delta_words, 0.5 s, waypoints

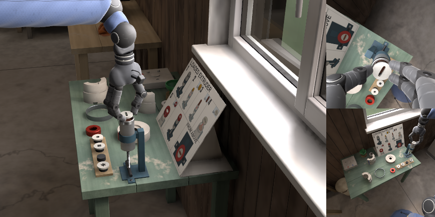R -120 748 1395, 0 100 1, -77 1 -64, 33, tips 0 -28 177, 15 27 178, -15 28 178. Base. Camera 990, 0 47 88, 100 0 0

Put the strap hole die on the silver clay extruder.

R down 6 near 1 close 15t500509497i500493498m500493498 B500500500
